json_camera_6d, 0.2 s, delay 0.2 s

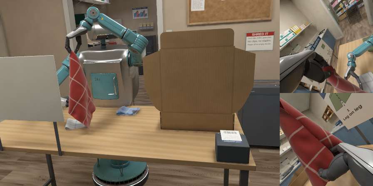R -329 44 1322, 95 -6 31, 31 24 -92, 34, tips 16 25 123, 21 73 125, 4 76 125. L -347 -215 1244, -2 97 24, 89 -9 44, 0, tips 16 -43 122, 21 -57 124, 4 -57 124. Base. Camera 536, -7 -96 -27
{"right": {"position": [-0.329, 0.044, 1.322], "rotation": [0.017, -0.969, -0.245, 0.314, 0.237, -0.919], "gripper": 0.034, "thumb": [0.016, 0.025, 0.123], "index": [0.021, 0.073, 0.125], "middle": [0.004, 0.076, 0.125]}, "left": {"position": [-0.347, -0.215, 1.244], "rotation": [-0.447, -0.219, 0.867, 0.894, -0.089, 0.438], "gripper": 0.000, "thumb": [0.016, -0.043, 0.122], "index": [0.021, -0.057, 0.124], "middle": [0.004, -0.057, 0.124]}, "base": [0.000, 0.000, 0.000]}

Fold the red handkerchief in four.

{"right": {"position": [-0.331, 0.053, 1.323], "rotation": [0.015, -0.971, -0.239, 0.380, 0.226, -0.897], "gripper": 0.022, "thumb": [0.016, 0.032, 0.122], "index": [0.021, 0.067, 0.124], "middle": [0.004, 0.069, 0.124]}, "left": {"position": [-0.347, -0.215, 1.244], "rotation": [-0.447, -0.219, 0.867, 0.894, -0.088, 0.438], "gripper": 0.000, "thumb": [0.016, -0.045, 0.121], "index": [0.021, -0.054, 0.123], "middle": [0.004, -0.058, 0.124]}, "base": [0.000, 0.000, 0.000]}
